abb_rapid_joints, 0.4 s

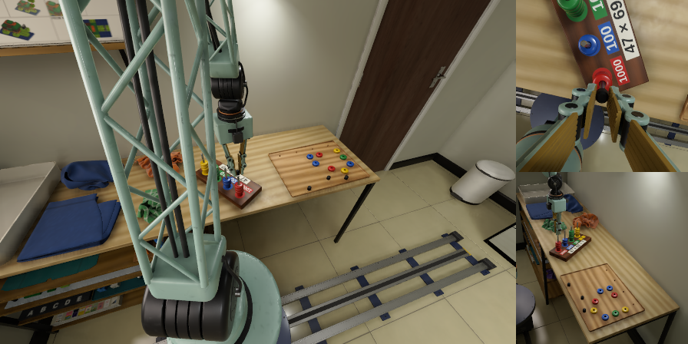R joints 111 15 138 0 26 -26, -138 -434 196, 0 0 -100, -100 -8 0, 18. Torso joints 54. Base. Head -108 44. Camera -45 132 727, -22 -69 -69, -95 31 0
MoveAbsJ [111.2,15.4,138.4,0.1,26.1,-26.0], vmax, fine, tool0;
g_MoveTo 18.0;
Set_torso [53.6];
Set_base [0.0,0.0,0.0];
Set_head [-107.9,43.9];

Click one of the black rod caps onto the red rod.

MoveAbsJ [111.1,17.8,139.5,-0.1,22.6,-25.8], vmax, fine, tool0;
g_MoveTo 0.3;
Set_base [0.1,0.0,0.0];
